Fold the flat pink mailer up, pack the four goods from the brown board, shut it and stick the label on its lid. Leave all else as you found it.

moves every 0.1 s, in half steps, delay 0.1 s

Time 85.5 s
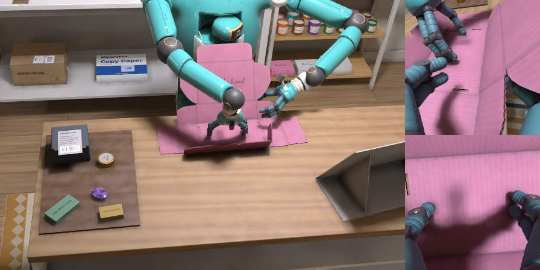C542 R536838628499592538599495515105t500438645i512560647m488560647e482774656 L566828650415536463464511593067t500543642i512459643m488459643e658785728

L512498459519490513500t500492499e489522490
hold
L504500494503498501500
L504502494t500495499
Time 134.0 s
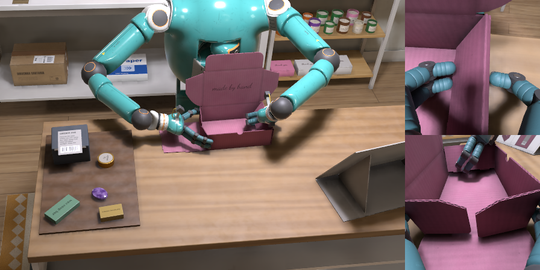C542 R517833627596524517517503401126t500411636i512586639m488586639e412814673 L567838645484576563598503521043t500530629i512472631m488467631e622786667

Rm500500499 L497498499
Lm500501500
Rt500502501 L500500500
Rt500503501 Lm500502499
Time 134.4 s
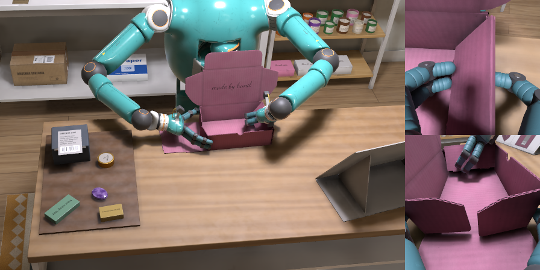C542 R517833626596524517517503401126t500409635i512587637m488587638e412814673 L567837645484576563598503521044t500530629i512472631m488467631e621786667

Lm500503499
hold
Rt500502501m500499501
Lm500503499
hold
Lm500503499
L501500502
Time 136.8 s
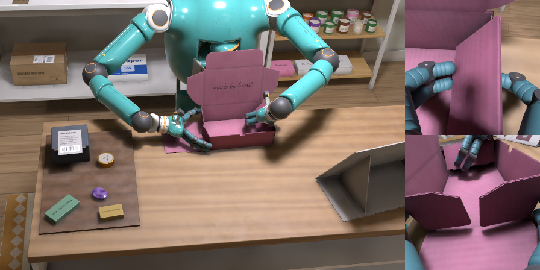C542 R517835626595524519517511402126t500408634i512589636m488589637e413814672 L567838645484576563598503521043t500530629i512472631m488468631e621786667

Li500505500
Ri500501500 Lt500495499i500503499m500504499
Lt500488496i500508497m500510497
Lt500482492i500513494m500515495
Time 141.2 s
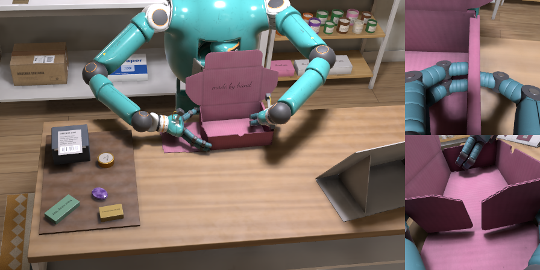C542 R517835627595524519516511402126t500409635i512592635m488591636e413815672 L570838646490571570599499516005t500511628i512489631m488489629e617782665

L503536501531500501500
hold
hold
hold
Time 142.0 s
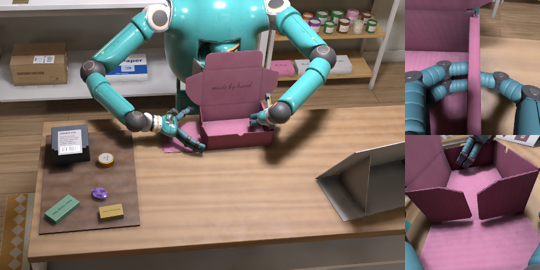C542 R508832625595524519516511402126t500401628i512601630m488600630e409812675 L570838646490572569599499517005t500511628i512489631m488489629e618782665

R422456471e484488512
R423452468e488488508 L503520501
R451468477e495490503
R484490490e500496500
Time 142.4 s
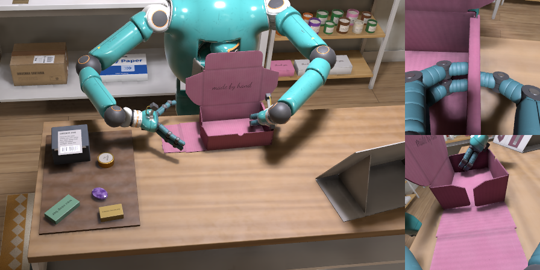C542 R493823620595524519516511402126t500398626i512603628m488603628e406810677 L570838646489571569599499517005t500511628i512489631m488489629e617782665

Re502500499
hold
hold
hold
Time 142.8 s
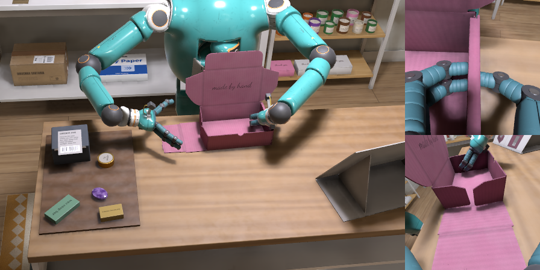C542 R493823620595524519516511402126t500398626i512603628m488603628e407810677 L570838646489571569599499517005t500511628i512489631m488489629e617782665

R502504495
R501504493
R501504493
hold
hold
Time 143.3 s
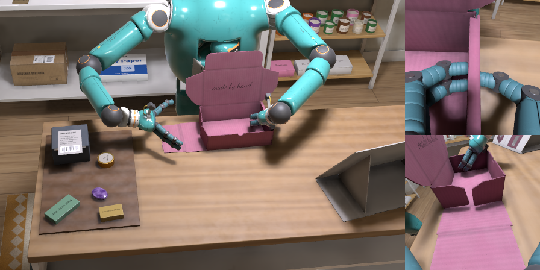C542 R493823619595524519516511402126t500398626i512603628m488603628e407810676 L570838646489571569599499517005t500511628i512489631m488489629e617782665

hold
Rt500502502i500497502m500497502
Rt500509508i500490508m500490508
Rt500518515i500480514m500480514
Rt500523516i500476515m500476515
Rt500519512i500480511m500480511
Ri500488506m500488506
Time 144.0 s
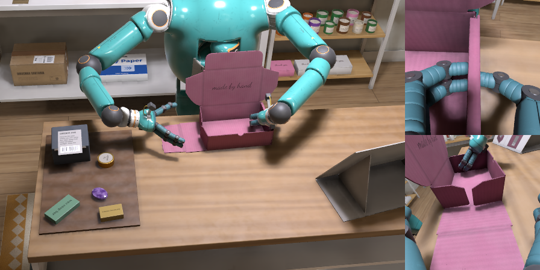C542 R493823619595524519516511402126t500417641i512582642m488582643e407810676 L570838646489571569599499517005t500511628i512489631m488489629e617782665

Rt500505503
hold
Rt500502501i500497501m500497501
R495492494494490505500t500510500i500489500m500489500
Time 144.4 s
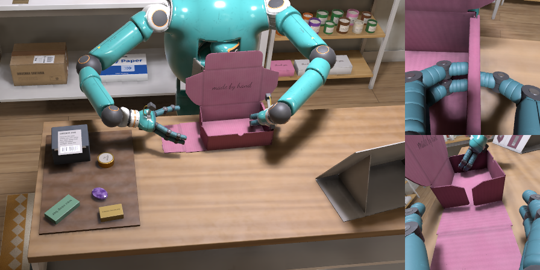C542 R493823619595524519516511402126t500425646i512574646m488574646e407810676 L570838646489571569599499517005t500511628i512489631m488489629e617782665

R486478493483478510500t500512500i500487500m500488500
R481468493476470514500t500510499i500489499m500489499
R481468493474468515500t500508500i500489500m500489500
R483474493476468514500t500507500i500488500m500488500
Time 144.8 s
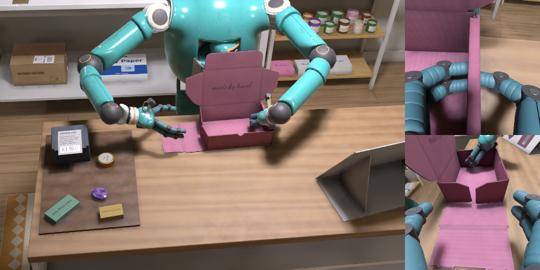C542 R490819619589534530532500405106t500437646i512560646m488561647e411804669 L570838646489571569599499517005t500511628i512489631m488489629e617782665

R488484494475470512500t500506500i500487500m500488500
R493496495475470512500t500506500i500488499m500489500
R496504495474468515500t500507499i500488493m500488494
R497508495474468515500t500508500i500487488m500488490
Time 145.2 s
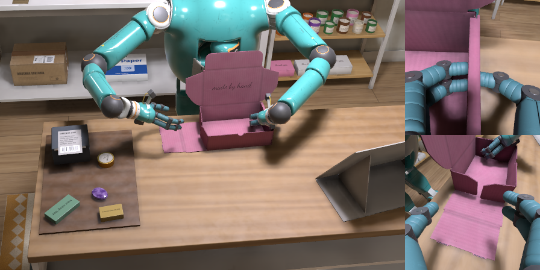C542 R487816619577549541553486416084t500445646i512545646m488547647e416799663 L570838646489571569599499517005t500511628i512489631m488489629e617782665

R497510495474468515500t500509500i500489486m500487485
R497512495476470514500t500509496i500496493m500496493
R496512497476470514500t500509492i500498495m500497493
R496512497474470515500t500509489i500499498m500499497e509472487
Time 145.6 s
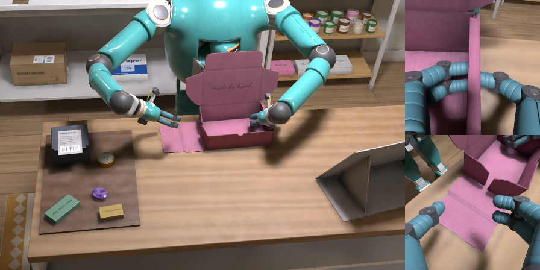C542 R486818619561565546572478435060t500456644i512533633m488533634e421796658 L570838646489571569599499517005t500511628i512489631m488489629e617782665

R496512497473468513500t500507491e504464489
R495512498475470512500t500504494e503470492
R495512498476470514500t500503496e502470495
R493514499474470515500t500503497e499470498
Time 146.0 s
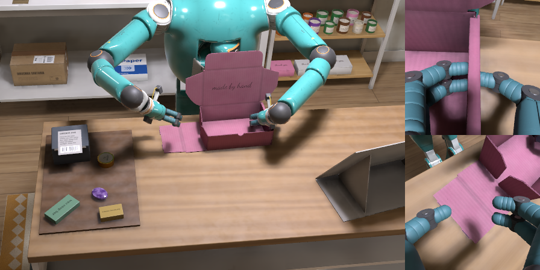C542 R484821619544579544587475458050t500465633i512532631m488532631e422789657 L570838646489571569599499517005t500511628i512489632m488489629e617782665

R493516499474468515500t500503501i500497499m500496499
R493516499475468512500t500500501i500500499m500500499
R493516499476470514500t500500498m500501500
R491516500474470515500i500501500e491480504
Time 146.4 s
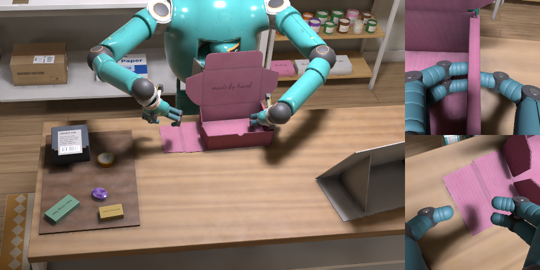C542 R482824619526590535596478484047t500467632i512531630m488530630e422786657 L570838646489571569599499517005t500511628i512489632m488489629e617782665

R490516498473470513500e487472506
R490518498475470512500e486480509
R490520498476470514500
R500542500483478510500
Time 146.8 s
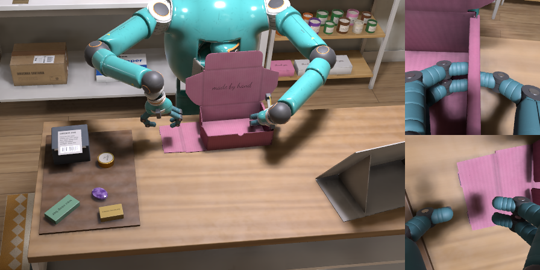C542 R479828620510597520599488510048t500467629i512531630m488532630e419782658 L570838646489571569599499517005t500511628i512489632m488489629e617782665

R513574500493490503500
R515580499
R508562498
R503534496
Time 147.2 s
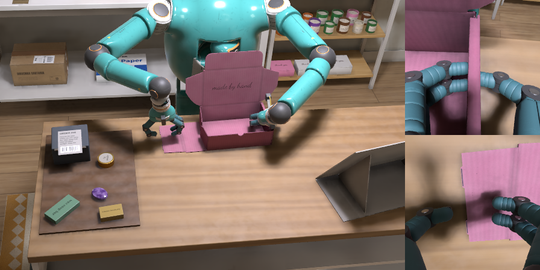C542 R481841620506599515598491518048t500467629i512531630m488532630e420788658 L570838646489571569599499517005t500511628i512489632m488489629e617782665

hold
hold
R510506498m500500501
R521506499
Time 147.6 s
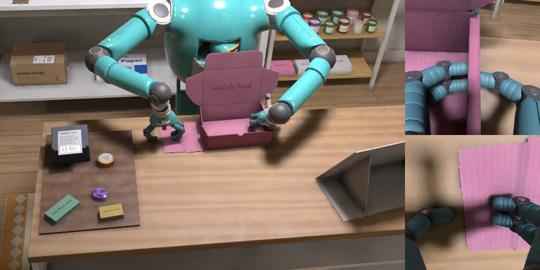C542 R481843620506599515598491518047t500467629i512531630m488532630e420789658 L570838646489571569599499517005t500511628i512489632m488489629e617782665

R531506501
R531506501502500499500m500502502
R520506499t500500501m500503502
Rm500504502
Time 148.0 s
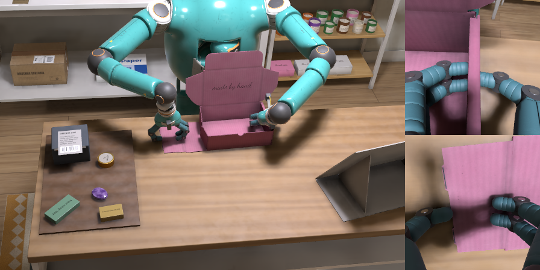C542 R486843621506599515598491517048t500466629i512531630m488530629e422790657 L570838646489571569599499517005t500511628i512489631m488489629e617782665

Rt500503501
R508506498501500502500t500504501m500504502
R508502498498498514500t500505501
R509498500496496529500
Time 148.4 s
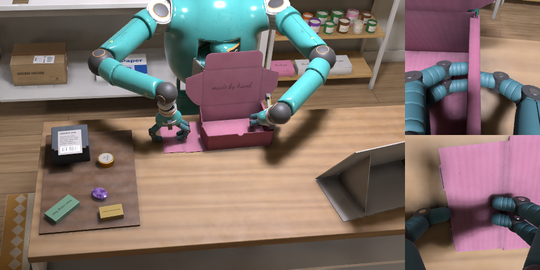C542 R486843621506599514598492517050t500464630i512531630m488531630e423790656 L570838646489571569599499517005t500511628i512489631m488489629e617782665

R512492501495494536500t500506498m500504502e550476470
R514488502496494537500t500506498e553460468
R517478503499496527500t500507497e548452475
R523466502502498514500t500508497e536452483
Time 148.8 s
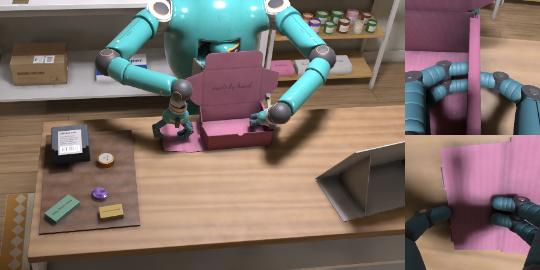C542 R487841621480597510596518520051t500464632i512531630m488531630e433782650 L570838646489571569599499517005t500511628i512489631m488489629e617782665

R534456502507498501500t500509496m500501500e532448487
R542458504512500492500m500498499e529458491
R552462506514502487500t500511496
R552472506512502483500
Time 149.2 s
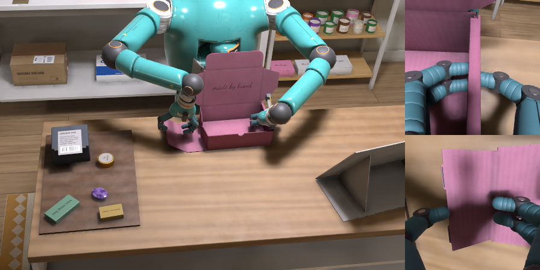C542 R492831622479597515596517521052t500463631i512531630m488533631e439774648 L570838645489571569599498517005t500511628i512490631m488489629e617782665

R527478501508504476500t500512497
R493480495505506469500
R464486489502506466500t500504500
R452494487500506467500t500496502
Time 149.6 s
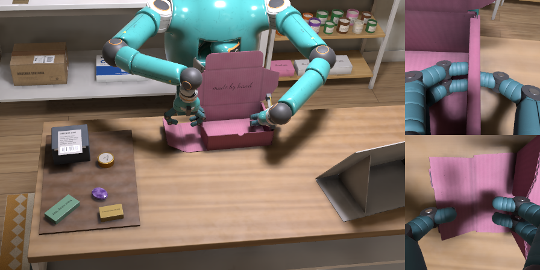C542 R495826623498598520598499518041t500474628i512531630m488532631e431774651 L570838645489571569599498517005t500511628i512490631m488489629e617782665

R439520485498504472500t500494502
R432544484497502479500t500494501
R453570489498502490500
R481580493498500501500
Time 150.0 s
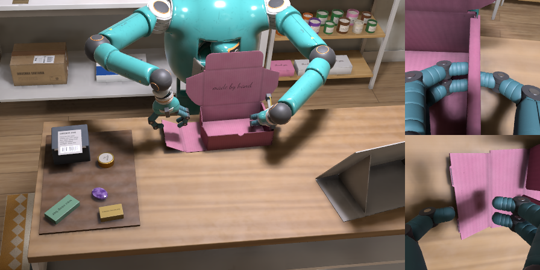C542 R483831620516597517597481516047t500468629i512531630m488532631e417778660 L570838645489571569599498517005t500511628i512490631m488489629e617782665

R498556496
R503522496499500503500
hold
hold
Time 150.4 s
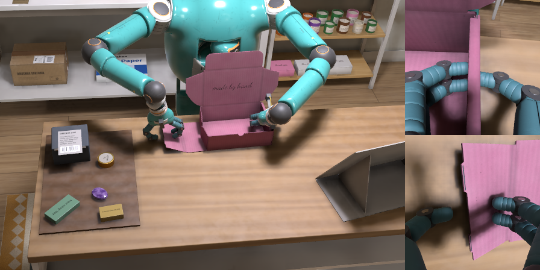C542 R482841620515598517597483516048t500467629i512531630m488532631e417781660 L570838645489571569599499517005t500511628i512490631m488489629e617782665

hold
hold
hold
R499500498
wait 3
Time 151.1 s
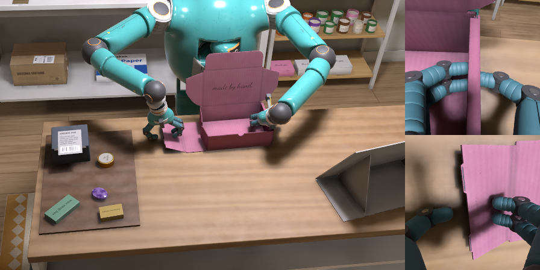C542 R482840620514598516597483516048t500467629i512531630m488532631e417781660 L570838645489571569599499517005t500511628i512490631m488489629e617782665

R527506501
R552510506
R562510508
R558506506503500501500
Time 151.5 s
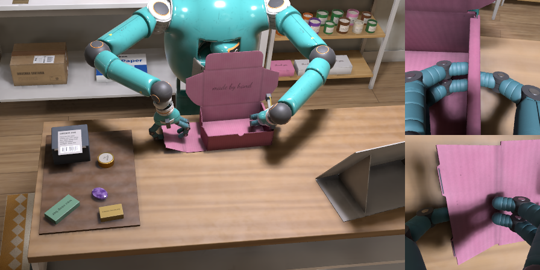C542 R490841621514598517597483516048t500467629i512531630m488532631e422783657 L570838645489571569599499517005t500511628i512489631m488489629e617782665

R556504506
R554500505504500498500
R539480503507502486500
R529464501510504471500
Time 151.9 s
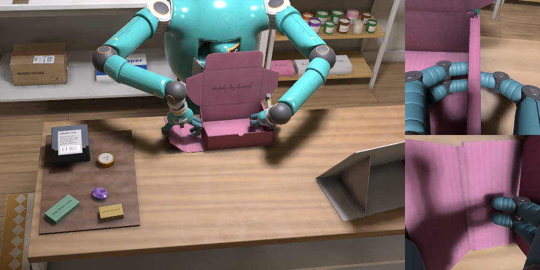C542 R500839623518597519597480515052t500463630i512531630m488532631e427784653 L570838645489571569599498517005t500511628i512490631m488489629e617782665

R522454500511504468500t500505500
R522450500510504475500t500505500
R529454501510504484500t500506500
R537460502e518484487
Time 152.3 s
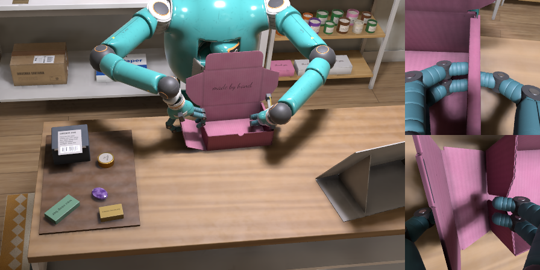C542 R505829624534590525592462509050t500465630i512531630m488532631e425784654 L570838645489571569599498517005t500511628i512490631m488489629e617782665

R544466504503500501500t500506499
R547474506501498511500t500506499
R552480506498496519500
R552490506495494522500
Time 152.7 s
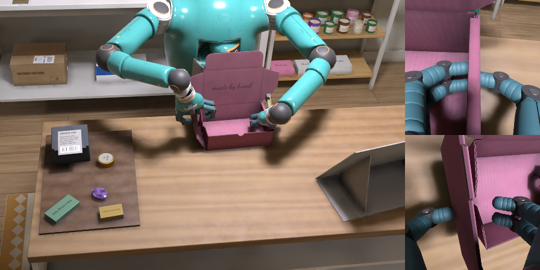C542 R514823626528593526594469510046t500469629i512531630m488532631e434780649 L570838645489571569599499517005t500511628i512490631m488489629e617782665

R554496507495494527500
R549498505495494527500t500501500
R522484500500498504500
R493468495505504478500t500501500
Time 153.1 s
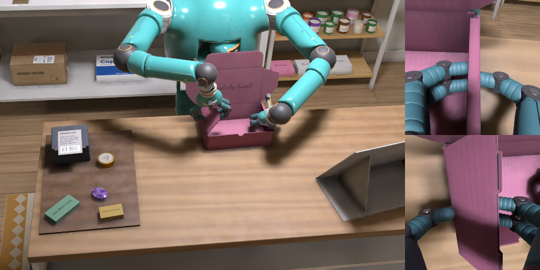C542 R522821627512596524598484515047t500468630i512531630m488532631e447776645 L570838645489571569599499517005t500511628i512490631m488489629e617782665

R476462492507508463500t500501500e431504522
R471460490506508462500
R456466488507508463500t500499500
R436476482508508465500
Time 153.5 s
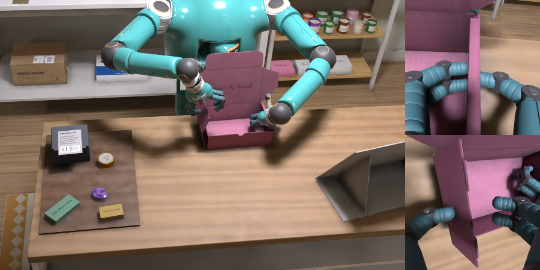C542 R516812626540588527590457508046t500469630i512531630m488532631e432778651 L570838645489571569599499517005t500511628i512490631m488489629e617782665

R413488480509508467500t500498500
R400498477507506468500
R396512477506506471500e426516558
R400528477507506472500e437516554
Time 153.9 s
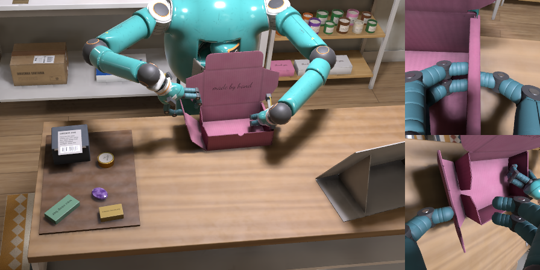C542 R496810622561574528577436501047t500467630i512531630m488532631e414782662 L570838645489571569599499517005t500511628i512490631m488489629e617782665

R405544477506506475500
R415562481505504478500
R452576496506502484500
R496588515506502490500
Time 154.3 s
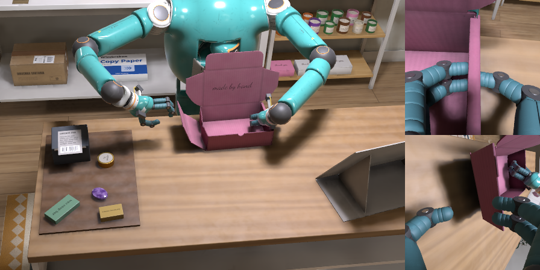C542 R480820619573563528566425496047t500467630i512531630m488532631e407786669 L570838645489571569599498517005t500511628i512490631m488489629e617782665

R540560523508502494500
R568522525511502495500e510516493
R580500524513502496500e515510486
R580496524515502495500e518514482
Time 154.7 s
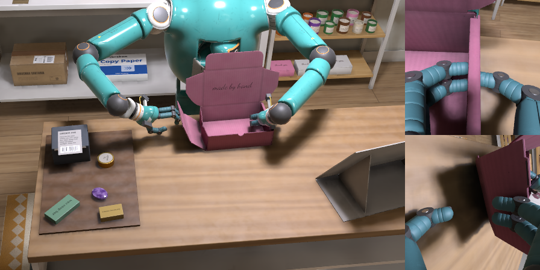C542 R489829624576557531562422490047t500467630i512531630m488532631e406793671 L570838645489571569599498517005t500511628i512489632m488489629e617782665

R574498525522504494500e522518481
R566492522524504495500
R559484516516500501500
R557480513507496510500
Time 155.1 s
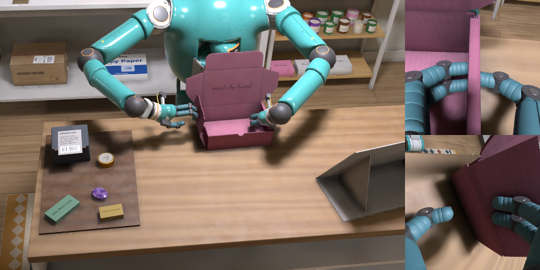C542 R506826630578550538560423477047t500467630i512531630m488532631e412796666 L570838645489571569599499517005t500511628i512490632m488489629e617782665

R554482507501492520500
R549492505496488529500
R537504504495486531500
R528514502494484534500
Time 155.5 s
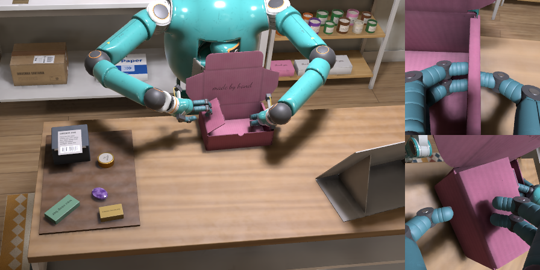C542 R515824632567561542572433482046t500467630i512531630m488530629e419793659 L570838645489571569599498517005t500511628i512490632m488489629e617782665

R518518500494484534500m500503502e552472464
R511518499495484531500e547470469
R504514498497490521500m500502502e529484482
hold
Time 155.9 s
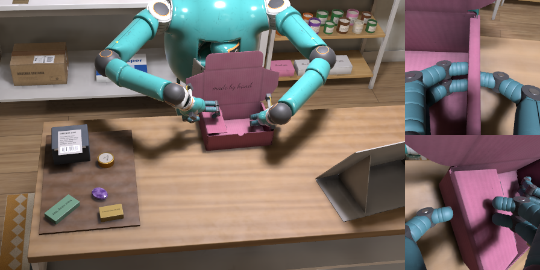C542 R518827633546577545587451494048t500467630i512531630m488533630e431787651 L570838645489571569599499517005t500511628i512489632m488489629e617782665

hold
Rm500500501
R501506497501500502500t500503500i500496501
R505512497503496512500t500504500i500495500m500499500
R510516498506490522500i500495500
